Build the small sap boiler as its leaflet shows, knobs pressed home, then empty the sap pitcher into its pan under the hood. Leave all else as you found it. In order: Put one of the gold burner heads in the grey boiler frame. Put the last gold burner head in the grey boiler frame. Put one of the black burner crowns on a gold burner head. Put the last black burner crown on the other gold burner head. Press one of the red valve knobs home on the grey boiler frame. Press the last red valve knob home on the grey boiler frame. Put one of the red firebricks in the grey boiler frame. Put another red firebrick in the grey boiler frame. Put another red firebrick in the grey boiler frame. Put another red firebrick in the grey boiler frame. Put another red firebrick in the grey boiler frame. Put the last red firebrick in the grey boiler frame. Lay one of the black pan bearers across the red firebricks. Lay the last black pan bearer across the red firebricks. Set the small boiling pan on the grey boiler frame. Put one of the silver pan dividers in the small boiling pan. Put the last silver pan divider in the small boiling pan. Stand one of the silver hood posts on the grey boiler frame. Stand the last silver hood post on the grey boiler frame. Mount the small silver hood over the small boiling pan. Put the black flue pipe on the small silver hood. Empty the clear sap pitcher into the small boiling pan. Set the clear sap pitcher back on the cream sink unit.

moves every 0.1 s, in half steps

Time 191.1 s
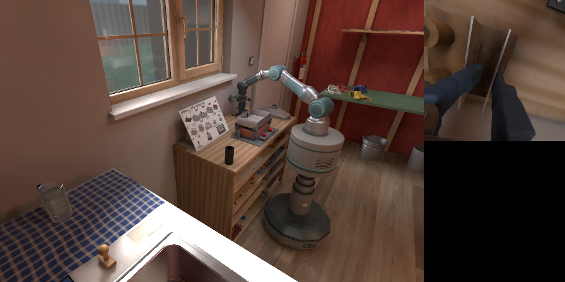C528 R569698745500600500441500419025e625589681

hold
R502496498500500500475
hold
hold
hold
hold
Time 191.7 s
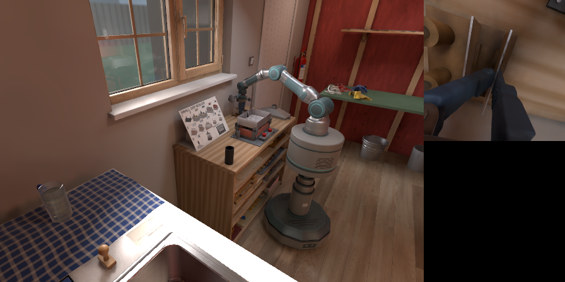C528 R569698745500600500441500419003e625589681

hold
R502494498
R502480498
R502464498
R502458498
R502462498
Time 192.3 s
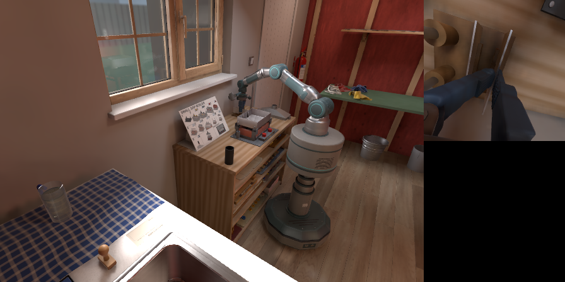C528 R569692745500600500441500419002e626586680

R502476498
hold
hold
R505472497
R511446491
